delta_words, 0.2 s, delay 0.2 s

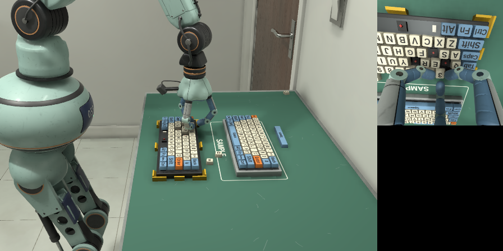R 15 501 1038, 0 100 0, 41 0 91, 18, tips 0 -19 133, 15 10 133, -12 8 132. Base. Camera 540, 0 43 90, 100 0 0

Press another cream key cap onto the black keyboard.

R up 2 open 5t500497500i502501500m497501500 B500500500
